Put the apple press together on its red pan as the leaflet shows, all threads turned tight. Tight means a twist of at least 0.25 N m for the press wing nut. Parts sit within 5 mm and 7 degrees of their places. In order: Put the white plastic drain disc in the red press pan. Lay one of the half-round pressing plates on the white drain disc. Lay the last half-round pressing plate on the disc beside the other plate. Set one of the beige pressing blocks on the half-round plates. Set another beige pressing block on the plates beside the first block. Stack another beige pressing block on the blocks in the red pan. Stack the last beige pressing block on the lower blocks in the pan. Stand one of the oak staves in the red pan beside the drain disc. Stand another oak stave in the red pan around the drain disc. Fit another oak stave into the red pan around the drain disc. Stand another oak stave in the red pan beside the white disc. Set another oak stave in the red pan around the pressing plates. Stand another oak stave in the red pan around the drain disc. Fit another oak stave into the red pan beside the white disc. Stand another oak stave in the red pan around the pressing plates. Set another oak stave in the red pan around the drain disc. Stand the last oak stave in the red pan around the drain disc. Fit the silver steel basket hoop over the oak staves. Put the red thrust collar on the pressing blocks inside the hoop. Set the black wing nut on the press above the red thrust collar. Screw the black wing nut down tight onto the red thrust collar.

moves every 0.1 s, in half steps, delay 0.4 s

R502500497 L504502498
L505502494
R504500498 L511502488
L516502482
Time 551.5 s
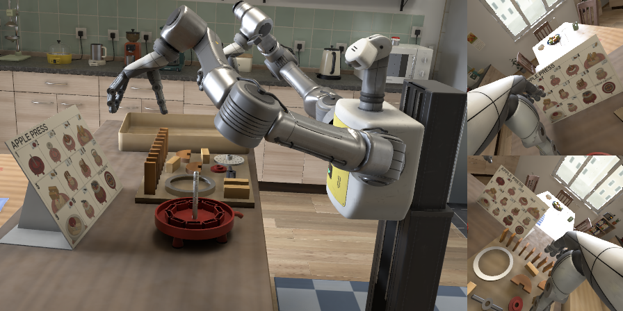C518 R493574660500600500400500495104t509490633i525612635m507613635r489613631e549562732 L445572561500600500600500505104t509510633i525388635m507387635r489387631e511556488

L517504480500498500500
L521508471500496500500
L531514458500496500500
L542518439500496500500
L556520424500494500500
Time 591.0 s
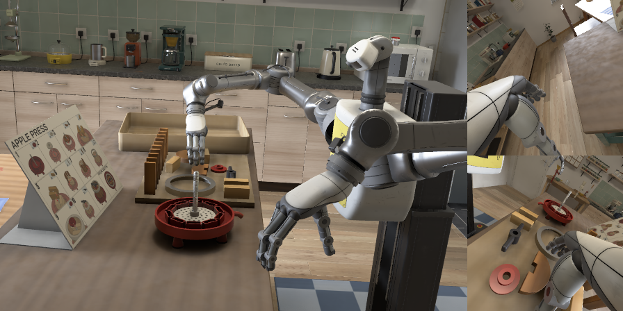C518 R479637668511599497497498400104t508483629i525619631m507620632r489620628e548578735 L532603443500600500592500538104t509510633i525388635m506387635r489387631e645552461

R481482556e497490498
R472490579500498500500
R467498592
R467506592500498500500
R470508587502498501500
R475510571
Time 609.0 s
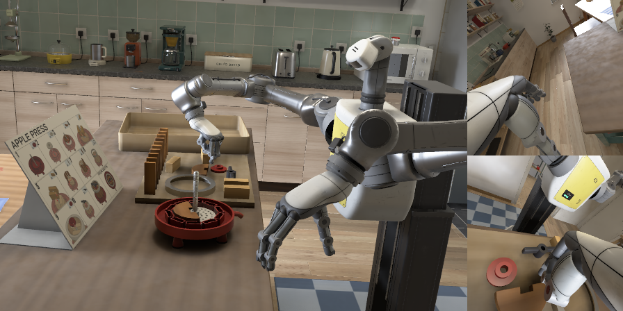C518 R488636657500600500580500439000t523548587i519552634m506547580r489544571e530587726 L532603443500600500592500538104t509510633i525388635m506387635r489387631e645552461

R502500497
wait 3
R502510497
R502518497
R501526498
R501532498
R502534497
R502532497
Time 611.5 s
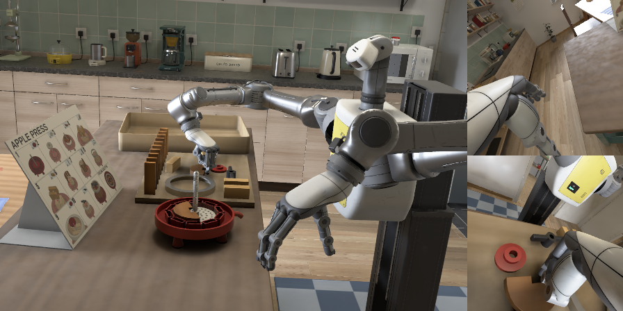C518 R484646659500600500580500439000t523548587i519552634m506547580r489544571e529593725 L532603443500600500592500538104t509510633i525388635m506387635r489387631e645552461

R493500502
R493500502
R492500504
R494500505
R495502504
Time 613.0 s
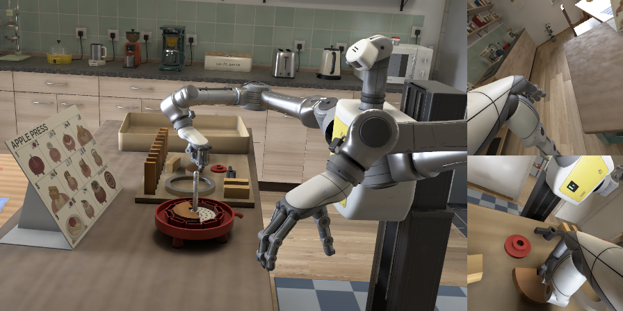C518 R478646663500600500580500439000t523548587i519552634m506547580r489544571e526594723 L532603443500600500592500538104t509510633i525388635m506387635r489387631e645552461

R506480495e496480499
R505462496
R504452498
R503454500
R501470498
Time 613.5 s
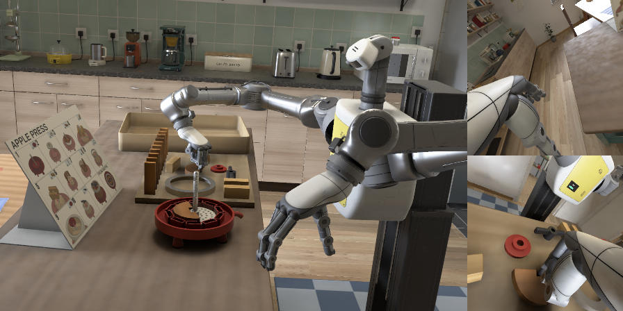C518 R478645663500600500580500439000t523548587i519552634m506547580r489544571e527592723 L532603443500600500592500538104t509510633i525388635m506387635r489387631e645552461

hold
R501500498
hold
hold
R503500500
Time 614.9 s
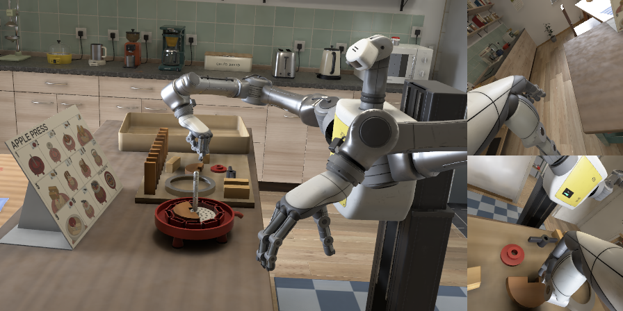C518 R478636663500600500580500439000t523548587i519552634m506547580r489544571e527588724 L532603443500600500592500538104t509510633i525388635m506387635r489387631e645552461

R503530500
R503526500
R502518497
R502510501
R501504506
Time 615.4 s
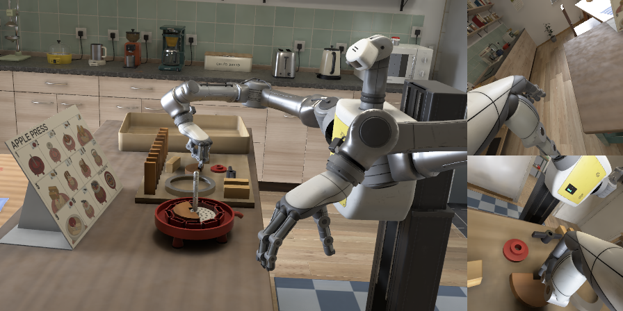C518 R479644663500600500580500439000t523548587i519552634m506547580r489544571e527592724 L532603443500600500592500538104t509510633i525388635m506387635r489387631e645552461

R500500507
R500500507
R500500507
R501500508
R501500508
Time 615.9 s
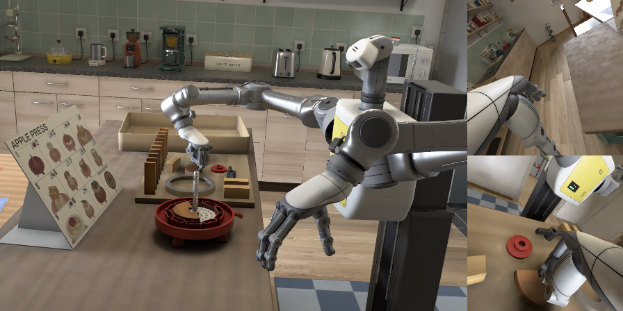C518 R478646664500600500580500439000t523548587i519552634m506547580r489544571e527593724 L532603443500600500592500538104t509510633i525388635m506387635r489387631e645552461

R500500507
R500500507
R500500507
R500500507
R500500507
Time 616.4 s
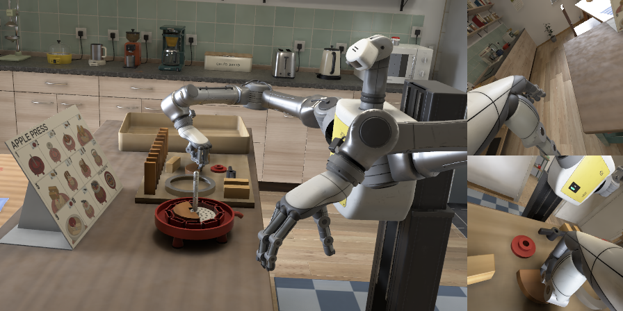C518 R478646667500600500580500439000t523548587i519552634m506547580r489544571e528593725 L532603443500600500592500538104t509510633i525388635m506387635r489387631e645552461

R501502508
R501502508
R500500507
R500500507
hold
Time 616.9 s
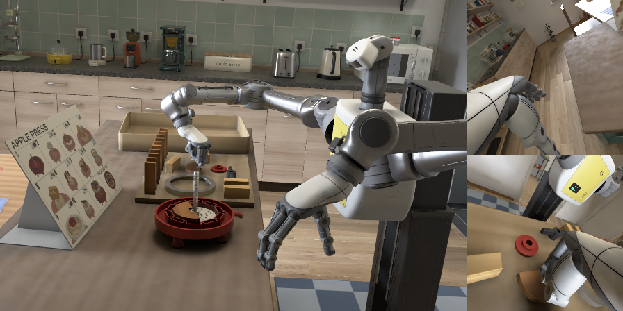C518 R477646669500600500580500439000t523548587i519552634m506547580r489544571e529593725 L532603443500600500592500538104t509510633i525388635m506387635r489387631e645552461

hold
R502500494
R503496490
R503480492
R502462497e495478496
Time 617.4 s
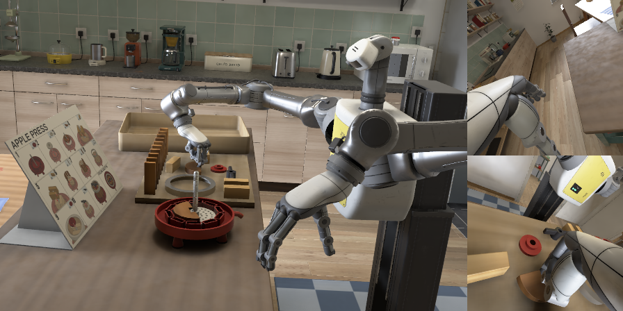C518 R477646671500600500580500439000t523548587i519552634m506547580r489544571e529593725 L532603443500600500592500538104t509510633i525388635m506387635r489387631e645552461

R503452500e495472496
R504454498e494474495
R502472497
R501488498
hold
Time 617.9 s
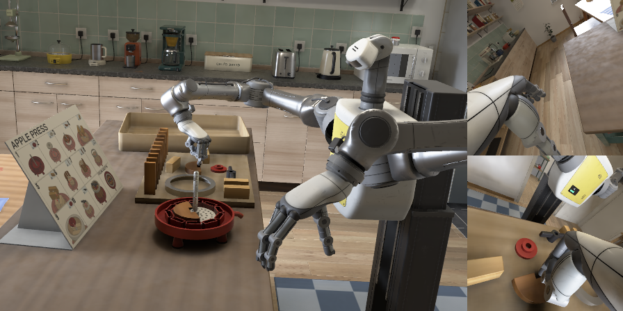C518 R477640670500600500580500439000t523548587i519552634m506547580r489544571e529589725 L532603443500600500592500538104t509510633i525388635m507387635r489387631e645551461

hold
Ri500501500
Rt499499510i498515503m500501505r500500501
Rt495486534i498545503m499512523r499501514
Rt489458544i501569491m498547540r497526543
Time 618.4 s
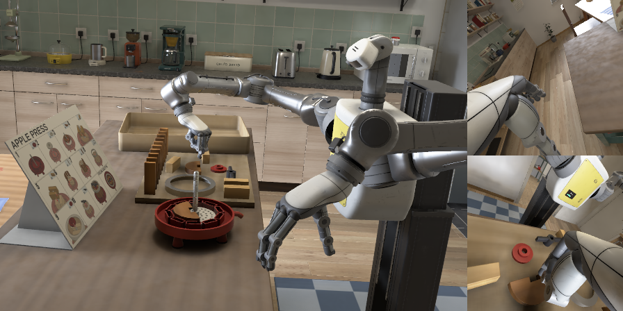C518 R477636670500600500580500439000t523548587i519552634m506547580r489544571e529588725 L532603443500600500592500538104t509510633i525388635m506387635r489387631e645552461

Rt486428524i503570475m498581528r498575544
Rt489430495i504545476m501577506r500591519
Rt494457483i506519486r502565495
Rt498482488i505506495m502518493r502525490
Ri503502498m501506497r501511493
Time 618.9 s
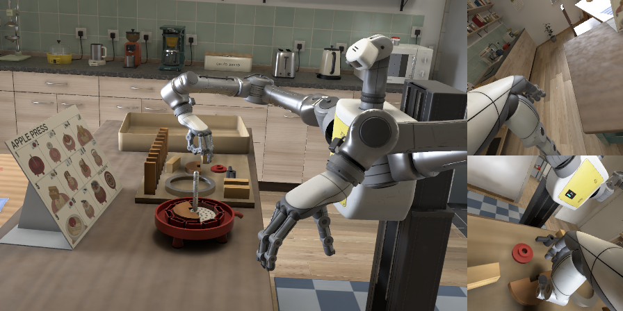C518 R477636670500600500580500439086t511506633i518622627m504594622r486573617e529588725 L532603443500600500592500538104t509510633i525388635m506387635r489387631e645552461

hold
Rt500497496m500501499r500504497
Rt500498497
Rt500499498
R502500497500502500500t500501500i500497503m500498502r500498502
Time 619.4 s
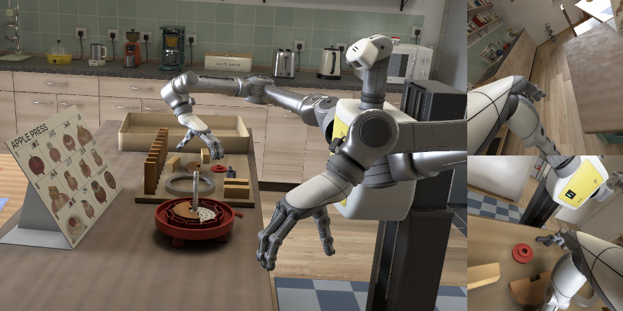C518 R477636670500600500580500439104t506462617i524642612m507642613r489642609e529588725 L532603443500600500592500538104t509510633i525388635m506387635r489387631e645552461

R502498497501514498500t500504503i500493506m500494506r500495506
R502498497502526497500t501507505i500491508m500491508r500491508
R503498500502534497500t501508508i500490509m500490509r500490509
R504498498502538497500t501511509i500490509m500490509r500489509
R504498498501538496500t501511506i500489508m500489508r500489509
R504498498501538496500t501511504i500494504m500489507r500489508
R503500500501538496500t501507503i501494504m500494504r500495503
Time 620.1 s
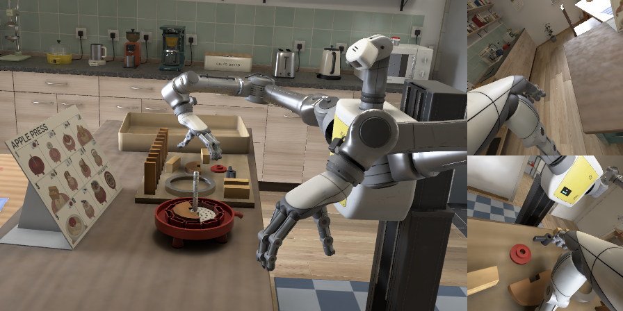C518 R477636670502600501571500430104t506466619i524634619m506635620r489636615e531587727 L532603443500600500592500538104t509510633i525388635m506387635r489387631e645552461

R503500500501538496500i501496503m500497503r500497502
R506500499501538496500t500502500m500499501
R506500499500538497500t499494498i500496502m500498501
R504500501500538497500t499506502i499492503m500495501e528482513
R503502500498534496500t500499499i500500499m500500499
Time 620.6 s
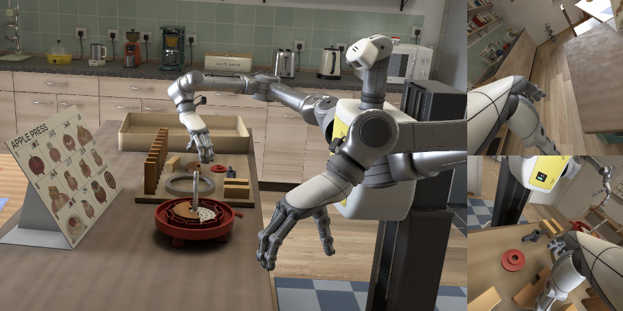C518 R478635670506600502544499410104t508482630i525622630m506621631r489622626e537585730 L532603443500600500592500538104t509510633i525388635m506387635r489387631e645552461

R503508500500524497500t500499498m500502499
R504514498498514499500t500499499
R502510497500506500500i500502500
hold
R501500498
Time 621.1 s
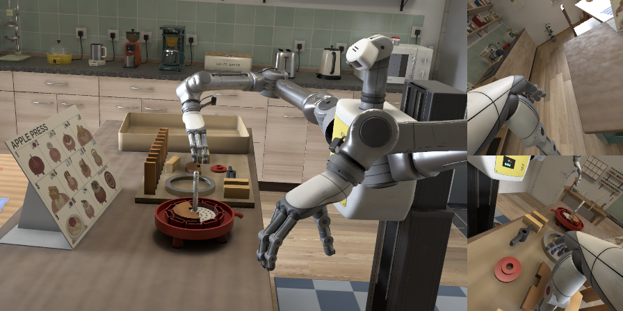C518 R478635670510599499513497401104t508483629i525616632m506618631r489621627e544582734 L532603443500600500592500538104t509510633i525388635m506387635r489387631e645552461

hold
R503502500
R504510498500502500500
R502516497
R502524497500502500500
R501530498499502502500
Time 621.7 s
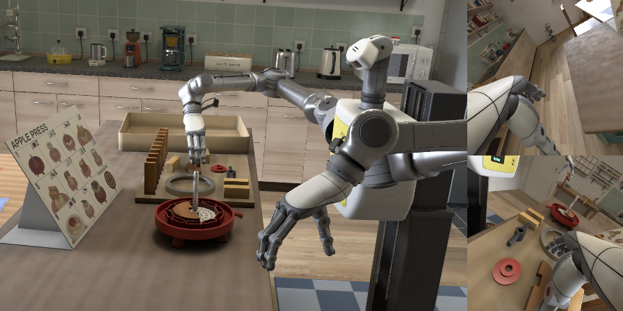C518 R478637670511599498508498400104t508483629i525620631m506620631r489621627e545582734 L532603443500600500592500538104t509510633i525388635m506387635r489387631e645552461

R503532500
R503530500
R504522498
R502516497
hold
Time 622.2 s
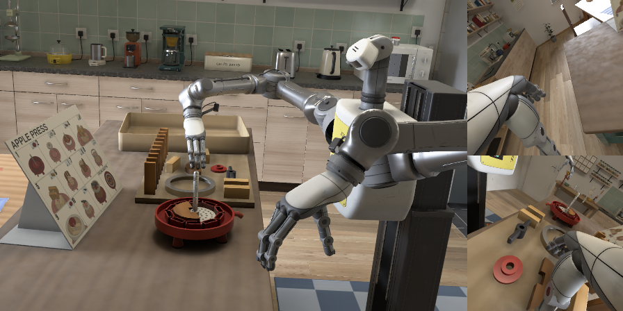C518 R478642670511599498507497400104t508483629i525620631m506620631r489621627e545584734 L532603443500600500592500538104t509510633i525388635m506387635r489387631e645552461

R501504498
hold
hold
Rt501505503i500491504m500492504
Rt502514505i500487504m500487502
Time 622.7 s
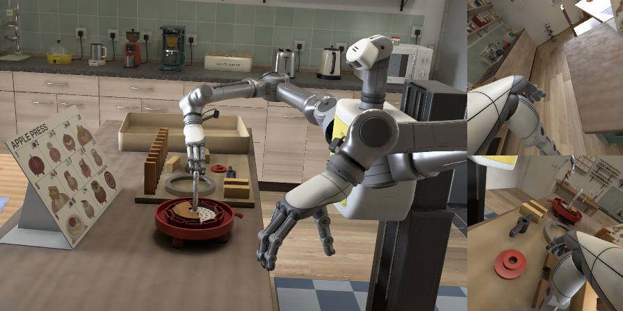C518 R479647670510599498507497400104t508483629i525620631m506620631r489621627e545585735 L532603443500600500592500538104t509510633i525388635m506387635r489387631e645552461

Rt501508503m500487502
Rm500487501
Rt500499500i499494501m501487501
Rt500502501i499492501
Rt501506502i499493501m501492500
Ri499494500m501495500
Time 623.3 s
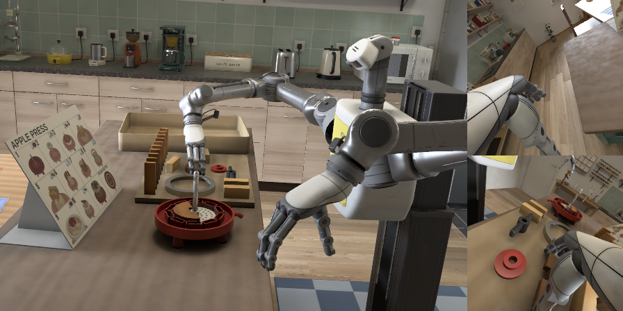C518 R479647670510599498507497400104t509489632i525607635m506611634r489621627e545586734 L532603443500600500592500538104t509510633i525388635m506387635r489387631e645552461

Ri499498500
Ri498502499m501493500
hold
hold
R504488498
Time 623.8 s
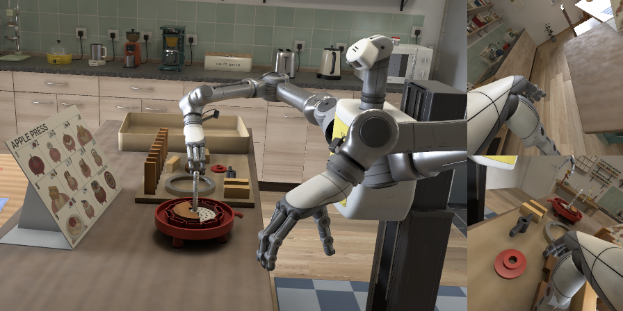C518 R479647670510599498507497400101t508486631i525599636m507608634r489621627e545585735 L532603443500600500592500538104t509510633i525388635m506387635r489387631e645552461

R505472496
R513456490500498500500
R525448479500496500500e506470499
R543448459501488498500
R558454441501482498500
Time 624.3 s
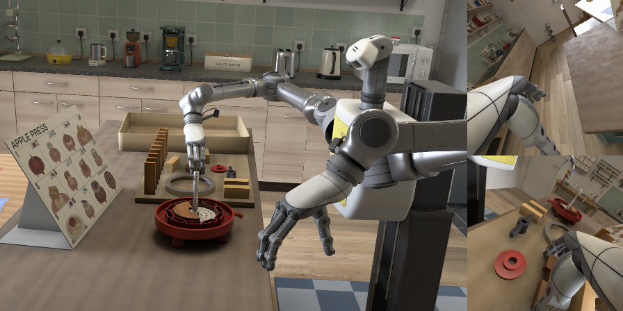C518 R479644670510599498507497400101t508487632i524600635m506609634r489621627e545584735 L532603443500600500592500538104t509510633i525388635m506387635r489387631e645552461

R571454421501470498500
R575450406500460497500
R569448397500450497500
R558450391500446497500e409502448
R544452393500444497500e396504433
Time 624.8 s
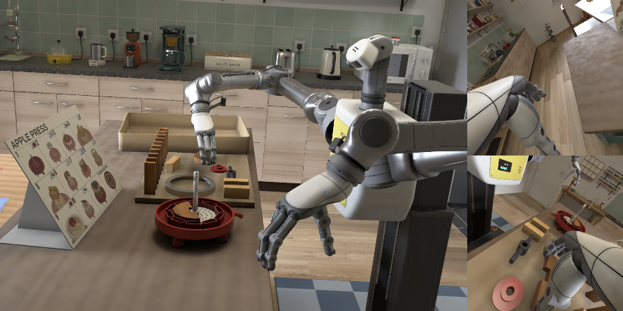C518 R490631658511599500520498402101t508487632i524600635m506609634r489621627e546579734 L532603443500600500592500538104t509510633i525388635m507387635r489387631e645552461

R534456401500442497500e389502415
R522460407500442497500
R515464412502442497500
R509468417502444497500
R504470421501444498500
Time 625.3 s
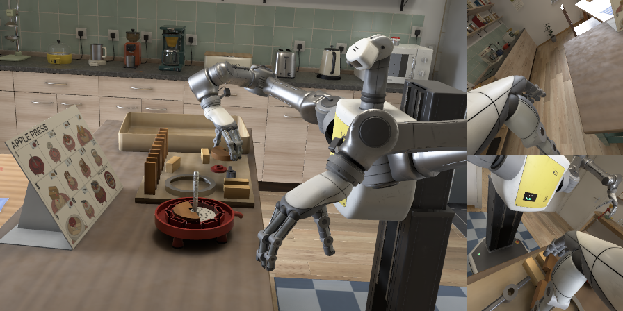C518 R504619633511599506562498422101t508487632i524600635m506609634r489621627e524579720 L532603443500600500592500538104t509510633i525388635m506387635r489387631e645552461

R500472423501444498500e429486380
R496474428502444501500
R494474431502442501500
R492476434503442500500e462472380
R490478436503444500500e478446389
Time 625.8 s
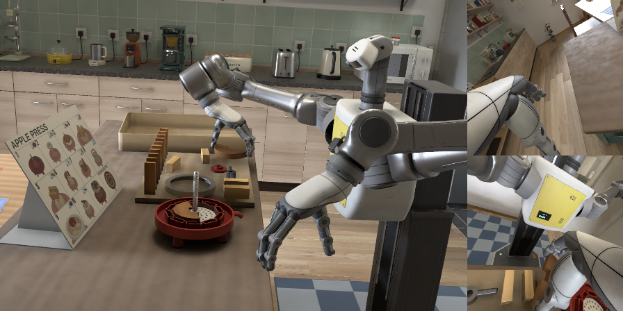C518 R505611614508599511591497458101t508487632i524600635m506609634r489621627e504580698 L532603443500600500592500538104t509510633i525388635m506387635r489387631e645552461

R490478440502444501500e490430396
R490478443500444503500e503412398
R486480445500444503500e520390403
R484482448502444504500e537376403
R484482451502444504500e551378401
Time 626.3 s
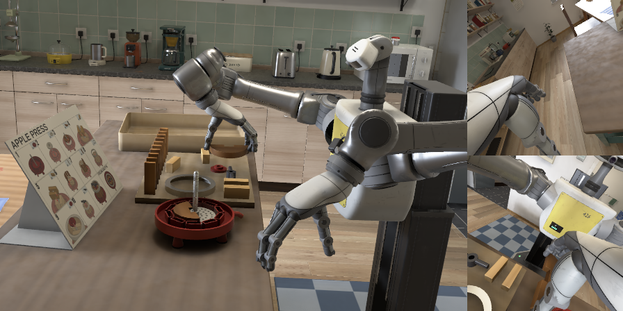C518 R502604596501599516599497513101t508487632i524600635m506609634r489621627e493569663 L532603443500600500592500538104t509510633i525388635m506387635r489387631e645552462

R485484454500444503500e559392404
R482486454500444503500e558414408
R481488456499442504500e553434418
R481492456499442504500e544456431
R481500459499442504500e529478444
